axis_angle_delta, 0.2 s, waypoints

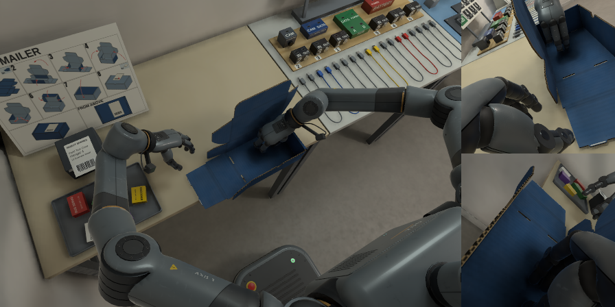R 520 -80 870, 10 0 -100, 10 99 1, 21, tips 18 29 123, 25 66 125, 6 66 124, -13 41 67. L 598 218 925, -17 -5 -98, -25 97 -1, 45, tips 47 -33 122, 28 -97 124, 6 -92 128, -16 -83 122. Base. Camera 213 315 1791, 34 -26 -90, -49 -87 7

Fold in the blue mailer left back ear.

right position: 0.0 -0.1 -0.5; rotation: -0.88 0.44 -0.21 0.3; gripper: 2.3; thumb: 0.0 -0.1 0.0; index: 0.0 0.5 0.1; middle: 0.0 0.0 0.0; ring: 0.0 0.0 0.0
left position: 0.1 0.0 -0.1; rotation: -0.39 0.92 -0.02 0.1; gripper: 3.4; thumb: 2.0 -6.2 -4.2; index: 0.5 -4.1 -2.3; middle: 0.0 -5.5 -2.1; ring: -0.5 -5.2 -1.6
base: 0.0 0.0 0.0
